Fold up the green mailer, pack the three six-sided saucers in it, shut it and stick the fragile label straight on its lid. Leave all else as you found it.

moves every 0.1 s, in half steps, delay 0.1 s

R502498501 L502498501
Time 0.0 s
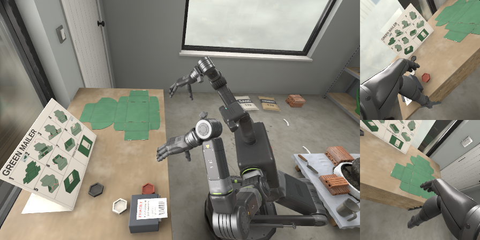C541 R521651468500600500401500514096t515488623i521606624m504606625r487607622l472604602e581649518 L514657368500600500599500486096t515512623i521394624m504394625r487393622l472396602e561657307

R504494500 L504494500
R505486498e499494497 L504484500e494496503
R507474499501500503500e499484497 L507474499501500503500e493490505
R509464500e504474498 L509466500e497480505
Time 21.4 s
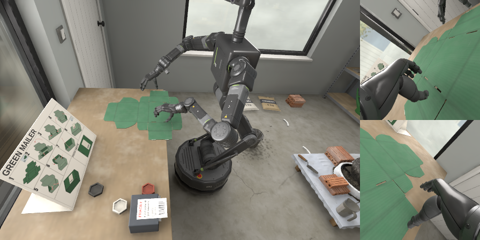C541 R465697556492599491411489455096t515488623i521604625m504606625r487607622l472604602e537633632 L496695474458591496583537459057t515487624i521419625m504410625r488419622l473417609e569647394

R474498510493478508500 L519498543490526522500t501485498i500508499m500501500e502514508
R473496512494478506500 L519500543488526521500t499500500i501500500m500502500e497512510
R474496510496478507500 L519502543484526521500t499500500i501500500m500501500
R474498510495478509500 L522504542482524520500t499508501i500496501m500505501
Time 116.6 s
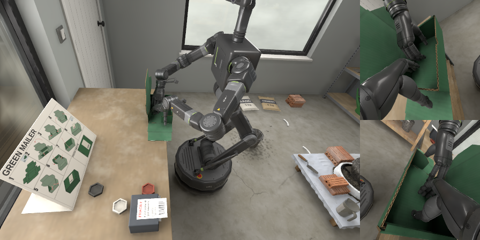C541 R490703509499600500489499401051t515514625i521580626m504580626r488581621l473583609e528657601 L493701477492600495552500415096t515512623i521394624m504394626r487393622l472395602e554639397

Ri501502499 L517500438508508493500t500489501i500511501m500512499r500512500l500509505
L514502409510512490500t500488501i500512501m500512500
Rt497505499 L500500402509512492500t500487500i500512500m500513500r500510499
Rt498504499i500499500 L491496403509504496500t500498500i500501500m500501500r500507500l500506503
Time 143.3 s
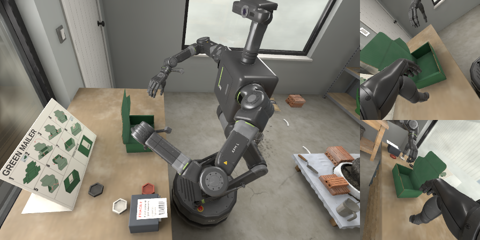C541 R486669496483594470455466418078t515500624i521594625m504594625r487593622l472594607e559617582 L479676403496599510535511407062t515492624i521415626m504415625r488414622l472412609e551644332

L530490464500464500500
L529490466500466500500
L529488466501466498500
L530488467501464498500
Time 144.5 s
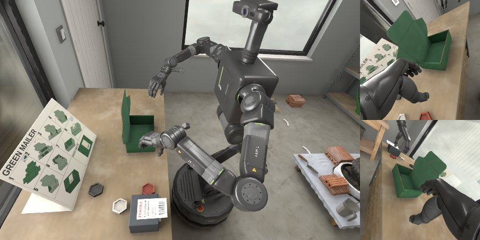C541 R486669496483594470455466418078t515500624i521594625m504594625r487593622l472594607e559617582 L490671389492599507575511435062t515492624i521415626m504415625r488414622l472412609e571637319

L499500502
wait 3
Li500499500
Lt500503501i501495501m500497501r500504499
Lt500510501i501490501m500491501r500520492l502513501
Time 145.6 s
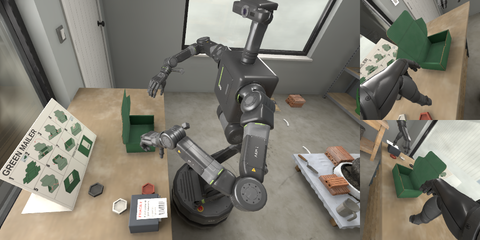C541 R486669496483594470455466418078t515500624i521594625m504594625r487593622l472594607e559617582 L490672389492599507575511435096t515509624i523396625m506397626r489458585l479458590e570637319

Lr501501494l500500483
Lr500500498l500499494
Lr500500498l501500498
Lr500500498
Lr500500498l500500499
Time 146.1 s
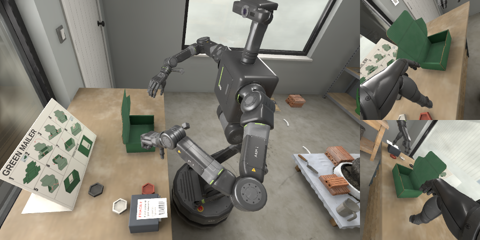C541 R486669496483594470455466418078t515500624i521594625m504594625r487593622l472594607e559617582 L490672389492599507575511435096t515512623i524394624m506394625r490460567l479461560e570637319

hold
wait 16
L497504457498504496500t500496501i500504501m500502500
L493512415494512494500t500490501i500509501m500507500
L492514397492514493500i500507501m500512500
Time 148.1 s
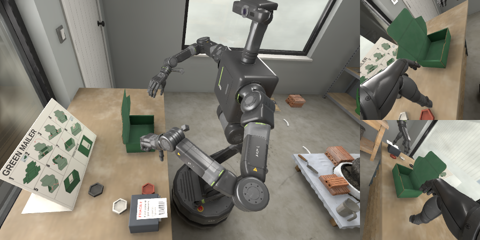C541 R486669496483594470455466418078t515500624i521594625m504594625r487593622l472594607e559617582 L490673381494600505572508431095t515508624i524399625m506396625r490460566l478461560e573634317

L491516398494514494500t500493500i500505500m500506500
L491526403494514494500t499496500i500504500m500506500
L494540414494514494500t500494500i500503500m500502500
L496566442496508495500t500488501i500505500m500506500r500500498l501499498
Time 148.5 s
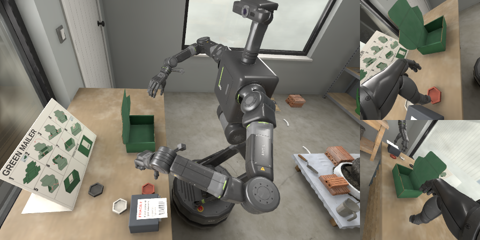C541 R486669496483594470455466418078t515500624i521594625m504594625r487593622l472594607e559617582 L488679360499600501565502424079t515500624i524406625m506405625r490460566l478461560e575631316

L499582474497504498500t500500501i500501500m500501500r500499500l501500500
L501560494t500504500r500499500
L498520499r500500501
hold
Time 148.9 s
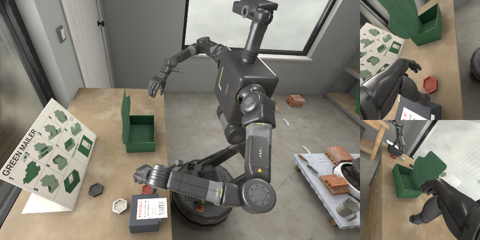C541 R486669496483594470455466418078t515500624i521594625m504594625r487593622l472594607e559617582 L488690357500600500564500423077t515499625i524407626m506407625r490459566l479461560e575635317

hold
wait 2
L500496500
hold
hold
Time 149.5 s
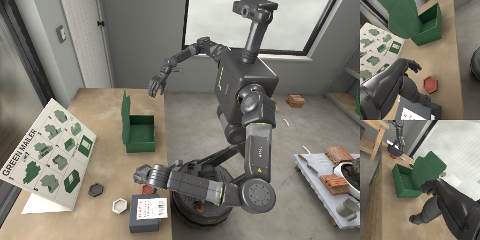C541 R486669496483594470455466418078t515500624i521594625m504594625r487593622l472594607e559617582 L488690357500600500564500423078t515500624i524407626m506407625r490460566l479461560e575635317

hold
L500524500500504500500
L502548501500506500500
L502560501501506498500
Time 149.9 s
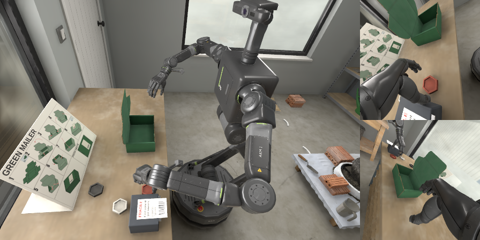C541 R486669496483594470455466418078t515500624i521594625m504594625r487593622l472594607e559617582 L488694357500600500562500422078t515500624i524407626m506407625r490460566l479461560e575637318

L501556498
L501536498500502500500
L500512500
hold
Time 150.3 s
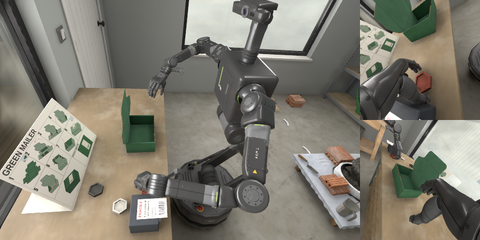C541 R486669496483594470455466418078t515500624i521594625m504594625r487593622l472594607e559617582 L488703357500600500561500420078t515500624i524407626m506407625r490460566l479461560e574641320

hold
Lt500497500i500502500m500503500
Lt500495500i500504500m500505500
L500500500t500495500i500504500m500505500
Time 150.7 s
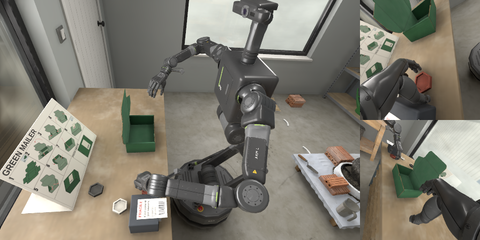C541 R486669496483594470455466418078t515500624i521594625m504594625r487593622l472594607e559617582 L488703357500600500561500420074t515498624i524409625m506409625r490460566l479461560e574641320

Lt500495500i500504500m500505500
Lt500495500i500504500m500505500
Lt500495500i500505500m500505500
Lt500495500i500505500m500505500
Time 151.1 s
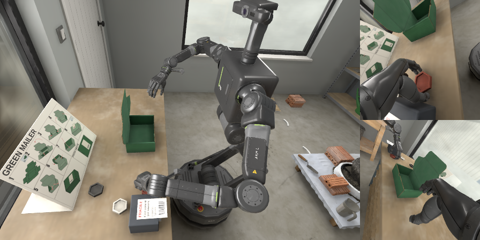C541 R486669496483594470455466418078t515500624i521594625m504594625r487593622l472594607e559617582 L488703357500600500561500420062t515492624i524414625m506415625r490460566l479461560e574641320

Lt500495500i500505500m500505500
Lt500496500i500505500m500505500
Lt500496500i500505500m500505500
Lt500501500i500501500m500499500
Lt500495500i500501500m500502500r500500499l500500499
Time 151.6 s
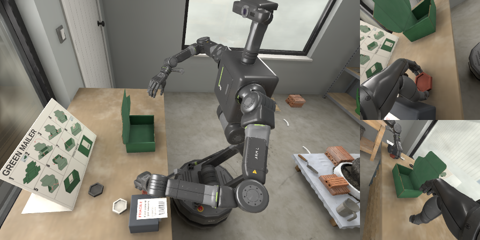C541 R486669496483594470455466418078t515500624i521594625m504594625r487593622l472594607e559617582 L488703357500600500561500420055t515489624i524419626m506419625r490460566l479461560e574641320

Lt500488499i500504499m500504499r500500497l500500498
Lt501484498i499506499m500507498l500500497
Lr500500497l501500497
L500500500t501485499i499508500m500508499r500500497
Lr500500497l501499497
L500502500r500500497
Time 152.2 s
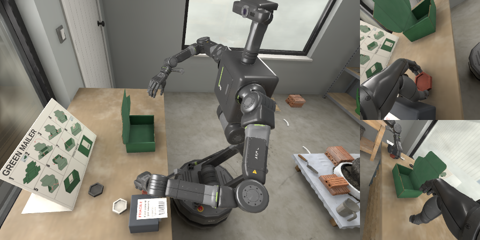C541 R486669496483594470455466418078t515500624i521594625m504594625r487593622l472594607e559617582 L488703357500600500561500420052t515487624i523419625m506420625r490460562l479461556e574641320

Lt500485498i500508499r500500497l500500498
L501504498r500499497l500500498
hold
hold
L500462500r499499498l500499499
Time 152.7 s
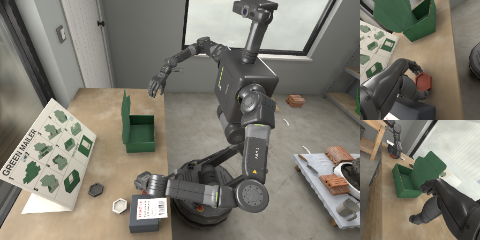C541 R486669496483594470455466418078t515500624i521594625m504594625r487593622l472594607e559617582 L488703357500600500561500421052t515487624i524420625m506420625r491459558l479460553e574641320

L502420501
L499394502
L501398510500498500500t501485498r500499499l500499499
L498410536500490500500
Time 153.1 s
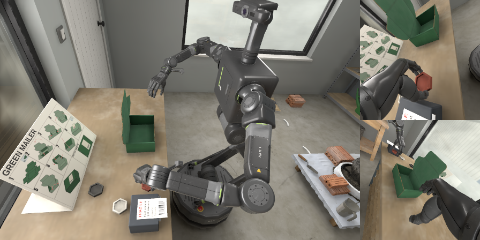C541 R486669495483594470455466418078t515500624i521594625m504594625r487593622l472594607e559617582 L488685357500600500561500421052t515487624i524420625m506420625r490458556l478459552e575633317

L499434564500484500500
L497462586501478498500e479502504
L497482599501476498500
L497492604500474500500
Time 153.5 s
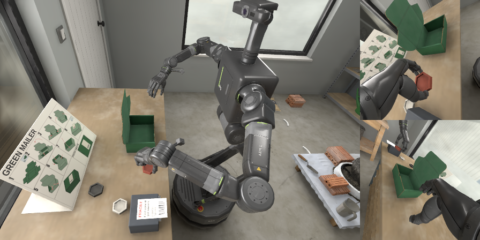C541 R486669496483594470455466418078t515500624i521594625m504594625r487593622l472594607e559617582 L488676371500600500570500429052t515487624i524420625m506420625r490458556l478459551e572632317

L497494604502474501500
L498494602502474501500
L498494605500474500500
L495494603500474500500
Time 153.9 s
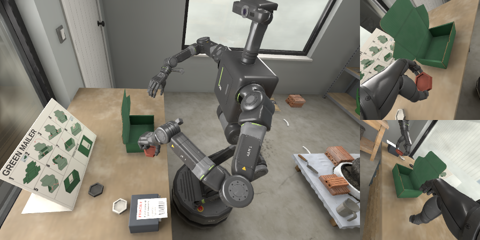C541 R486669496483594470455466418078t515500624i521594625m504594625r487593622l472594607e559617582 L487675396500600500584500445052t515487624i524420625m506420625r490458556l478459551e559643326

L490496600500478500500
L478500600502484501500t502485498r500499500
L467504596500488500500
L456506590500494500500
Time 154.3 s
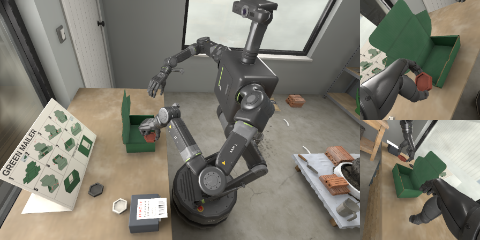C541 R486669496483594470455466418078t515500624i521594625m504594625r487593622l472594607e559617582 L484675414500600500590500456052t515487624i524420625m506420625r490458556l478458551e548650338

L449508586
L448516583
L451528578
L463554557
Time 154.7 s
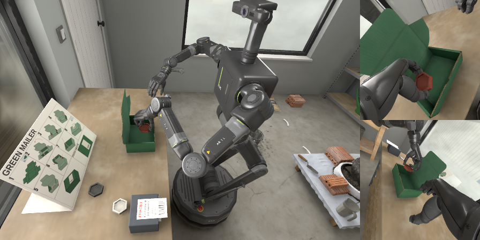C541 R486669496483594470455466418078t515500624i521594625m504594625r487593622l472594607e559617582 L472679435500600500590499457052t516487624i524420625m506420625r490457556l478459551e533654360

L478580531
L491598511
L497594501e524528507
L502568497e518518501
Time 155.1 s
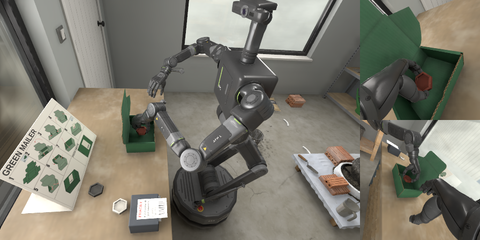C541 R486669496483594470455466418078t515500624i521594625m504594625r487593622l472594607e559617582 L469697440500600500590499457052t516487624i524420625m506420625r490457556l478459551e536660366

L502534497
L501516498
L501512498
L502508497
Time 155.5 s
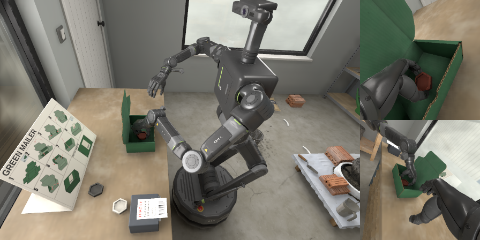C541 R486669496483594470455466418078t515500624i521594625m504594625r487593622l472594607e559617582 L469702440500600500590500457052t516487624i524420625m506420625r490457556l478459551e537662366

L502502497
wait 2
Lt500492500i500504500m500504500
Lt500499500i500500501m500500501
L502500497t500501500i500499500m500499500
Lt500501500i500498500m500498500
Lt500502500i500498499m500498499
Lt500503500i500497500m500497500
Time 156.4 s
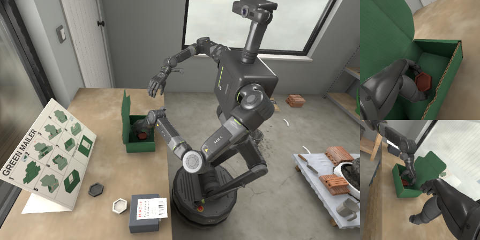C541 R486669496483594470455466418078t515500624i521594625m504594625r487593622l472594607e559617582 L469703440500600500590500457056t516489624i524418626m506418626r490457556l478459551e538662366

Lt500508500i500492500m500492500r500501502l500500502
Lt500510500i500490500m500490500r500502506l500501503
Lt499508500r500501505l501502506
Lr500501503
